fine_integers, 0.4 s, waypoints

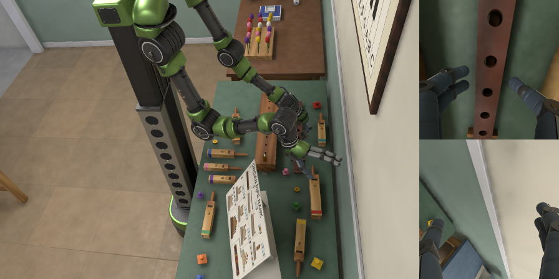R 620 -422 418, 79 -29 -55, 53 -13 84, 126, tips 0 -75 146, 12 74 147, -12 74 147. L 555 72 37, 0 0 -100, 100 0 0, 56, tips 0 37 145, 12 -36 147, -12 -36 147. Base. Camera 492 -1175 1481, -21 62 -76, 98 15 -14
62012,-42202,41802,17835,13330,6626,12610,0,-7488,14558,1151,7370,14671,-1151,7370,14671,55490,7197,3662,22239,22169,70,5593,0,3702,14539,1152,-3601,14650,-1151,-3601,14650,0,0,0

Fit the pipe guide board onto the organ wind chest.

61967,-42193,41820,17831,13328,6629,12610,0,-7483,14560,1151,7360,14675,-1152,7360,14675,55492,7243,2623,22229,22161,76,3599,0,2232,14303,1152,-2357,14512,-1151,-2358,14512,-1,-4,-2
